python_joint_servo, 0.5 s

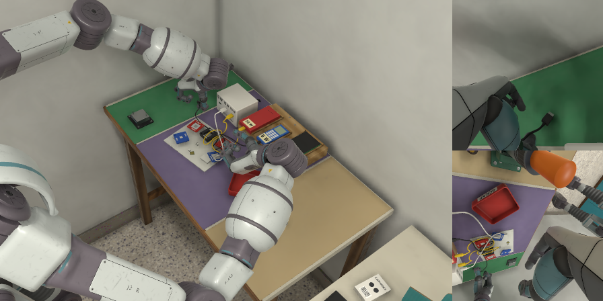R joints 46 28 -30 88 -82 89 -21, 678 -27 212, 21 97 -6, -65 10 -75, 12, tips 21 35 153, 23 81 155, 9 54 93. L joints 92 26 -119 58 -101 92 -29, 765 356 29, -2 5 -100, 40 -91 -5, 30, tips 24 -23 135, 24 -93 136, 9 -54 93. Torso joints 551. Base. Camera 87 -815 1234, 40 55 -74, 82 -58 1
right.servo_j([0.804, 0.486, -0.521, 1.532, -1.424, 1.548, -0.363])
right.gripper.move(0.012)
right.move_thumb(0.021, 0.035, 0.153)
right.move_index(0.023, 0.081, 0.155)
right.move_middle(0.009, 0.054, 0.093)
left.servo_j([1.600, 0.454, -2.076, 1.010, -1.757, 1.604, -0.514])
left.gripper.move(0.030)
left.move_thumb(0.024, -0.023, 0.135)
left.move_index(0.024, -0.093, 0.136)
left.move_middle(0.009, -0.054, 0.093)
torso.move(0.551)
base.move(0.000, 0.000, 0.000)

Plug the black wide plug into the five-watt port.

right.move_index(0.023, 0.082, 0.155)
left.servo_j([1.581, 0.433, -2.075, 0.969, -1.757, 1.594, -0.527])
